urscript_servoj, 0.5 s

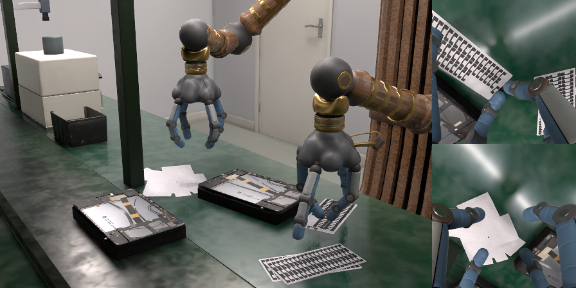R joints 66 46 -95 109 47 -100 -48, 581 -267 106, 0 0 -100, 0 100 0, 89, tips 0 -55 179, 54 0 179, 0 54 179, -54 0 179. L joints 7 5 -15 107 1 -111 -63, 561 191 45, 0 1 -100, -33 94 1, 5, tips 0 13 178, 126 0 172, -1 -12 177, -125 0 172. Torso joints 440. Camera 1280 827 478, -55 -79 -29, -82 57 -1
servoj([1.1459, 0.8109, -1.6520, 1.9092, 0.8230, -1.7434, -0.8433]) # right
rq_move(138) # right
set_thumb([0.000, -0.055, 0.179]) # right
set_index([0.054, 0.000, 0.179]) # right
set_middle([0.000, 0.054, 0.179]) # right
set_ring([-0.054, 0.000, 0.179]) # right
servoj([0.1300, 0.0906, -0.2572, 1.8593, 0.0117, -1.9438, -1.1043]) # left
rq_move(249) # left
set_thumb([0.000, 0.013, 0.178]) # left
set_index([0.126, 0.000, 0.172]) # left
set_middle([-0.001, -0.012, 0.177]) # left
set_ring([-0.125, 0.000, 0.172]) # left
set_torso([0.440])

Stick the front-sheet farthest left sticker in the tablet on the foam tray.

rq_move(137) # right
set_index([0.055, 0.000, 0.179]) # right
set_middle([0.000, 0.055, 0.179]) # right
set_ring([-0.055, 0.000, 0.179]) # right
servoj([0.1265, 0.1029, -0.2578, 1.8925, 0.0154, -1.9896, -1.0986]) # left
rq_move(255) # left
set_thumb([0.000, 0.011, 0.177]) # left
set_index([0.126, 0.000, 0.171]) # left
set_middle([0.000, -0.009, 0.176]) # left
